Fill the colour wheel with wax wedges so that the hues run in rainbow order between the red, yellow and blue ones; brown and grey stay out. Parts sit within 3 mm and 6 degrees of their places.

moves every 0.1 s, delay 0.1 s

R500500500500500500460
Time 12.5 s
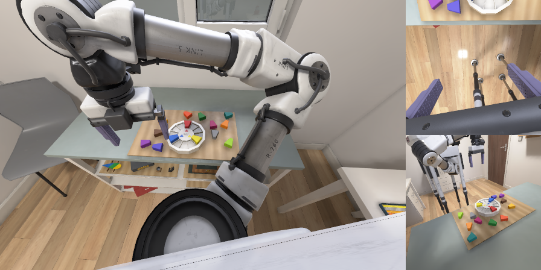C552 R460566300501600500599499516110e545534312

R499503502500500500460
R496507505500500500460
R491515512
R486523519500499500500
R481532526500498500500
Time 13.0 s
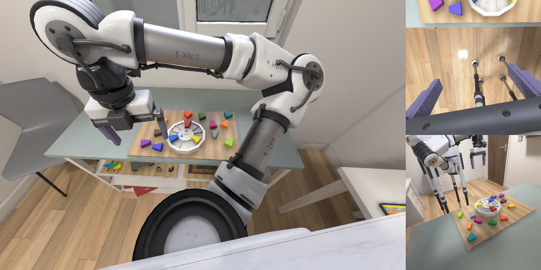C552 R457571304501600500599499517102e543536315

R478538531500498500460
R477541533501498501470
R476541533501498501500
R476541534
R475542534501498500500e480517516
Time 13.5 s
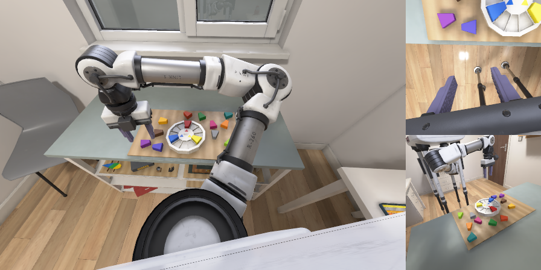C552 R447590318501600500598499520058e536544322

R476542534e479518515
R476542533501498501500e480520514
R477539532
R480535529500498501500
R485527522
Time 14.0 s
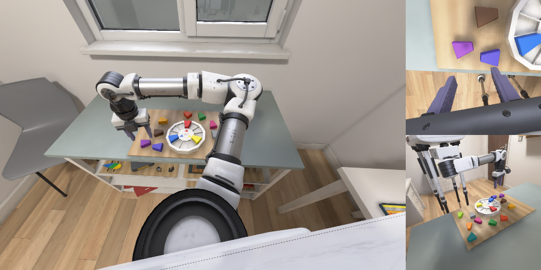C552 R434612336501600499597500523058e523556331

R489518514
R494512508
R498512503
R500510501
R500505500
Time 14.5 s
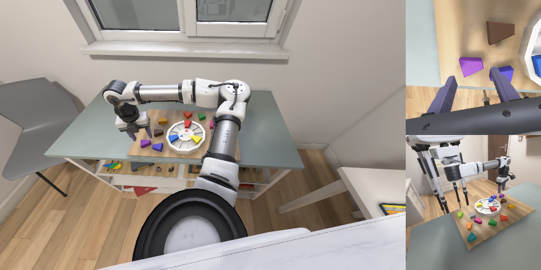C552 R431620340500600500597500524058e521560333

hold
hold
R499507501
R498515502
R499520502
R499520502
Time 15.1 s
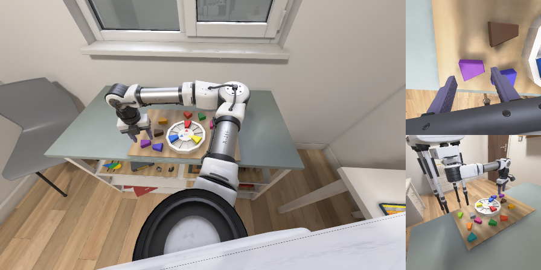C552 R431624341500600500597500524058e520562333

R500515501
R500509500500500500479
R500504500
hold
hold
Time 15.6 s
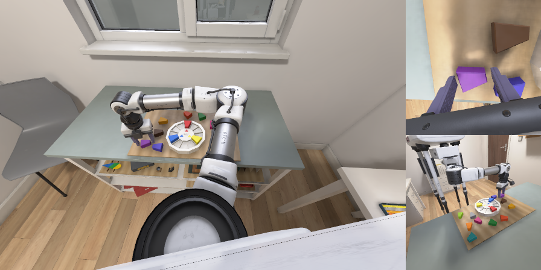C552 R431630341500600500597500524056e520565334

hold
hold
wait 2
R500491499
R501482500
R506474503501504500500
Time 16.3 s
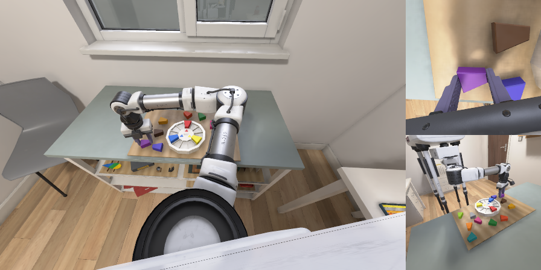C552 R430629341500600500597500524042e520564333

R513472507500509500500
R525475514500517500500
R536480520499524500500
R547487526500531500500
R552493529500535500500
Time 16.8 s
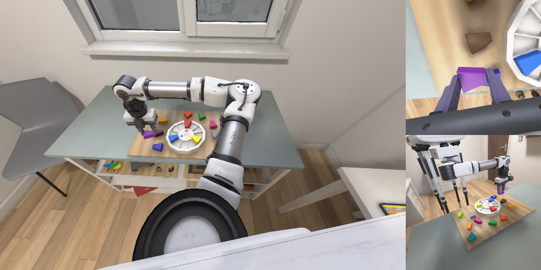C552 R440616346500600500600500502042e529557330

R551499528500534499500
R544502524500530499500
R531504517500522500500
R520505511500513500500
R509506505500506500500
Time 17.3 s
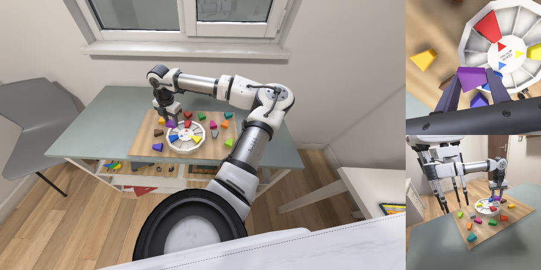C552 R464615359500600500585500448042e545556320

R503506502
hold
hold
hold
R500503499
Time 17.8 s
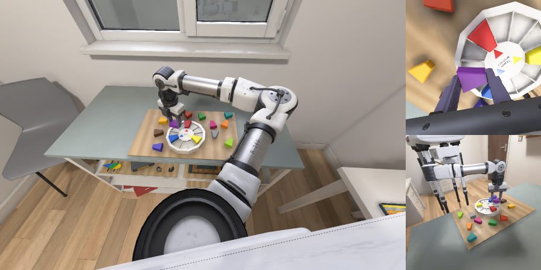C552 R465617360500600500584500445042e546557320

R501507499
R501513500500501500500
R500516500
R499515500
R500512500500500500516
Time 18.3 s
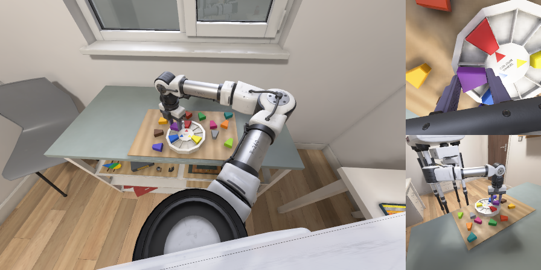C552 R465623360500600500583500445042e546559320

R500506500
hold
hold
R500500500
hold
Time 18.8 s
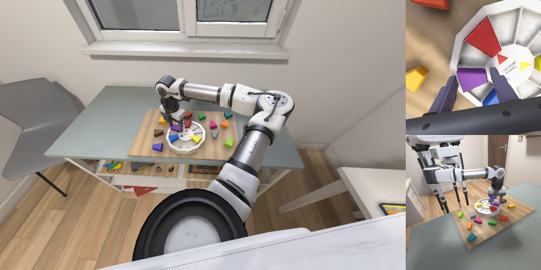C552 R465625360500600500583500445058e546560321

hold
hold
R500491500
R499483500500499500500
R495480504500496500500
R489484510500493500500
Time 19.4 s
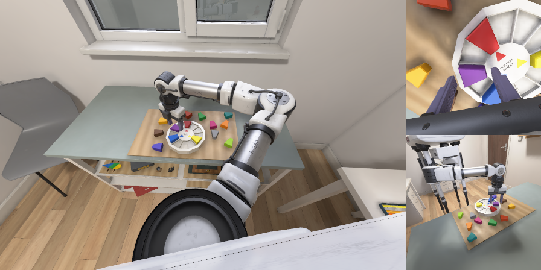C552 R465620361500600500585500447058e545558321

R478491519500487500500
R468497527500480500500
R463502531500477500500
R464505531501477500500
R472508524501483500500
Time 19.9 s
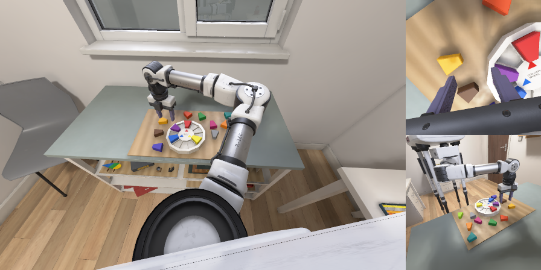C552 R450618374500600499597500476058e528559330

R482512516501489500500
R492513508501495500500
R498512502
R500507500
R500503500500500500500
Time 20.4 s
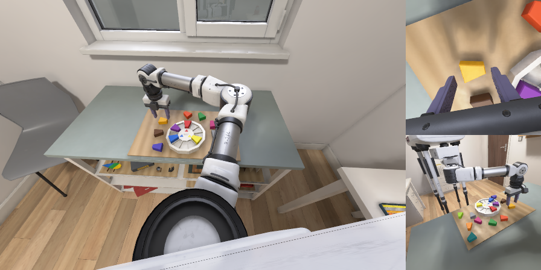C552 R445624378500600500599500486058e523562332

hold
hold
R501507500
R501514501
R501516501
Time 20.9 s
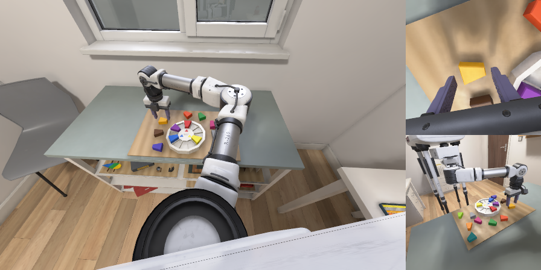C552 R445626378500600500599500487058e523564333

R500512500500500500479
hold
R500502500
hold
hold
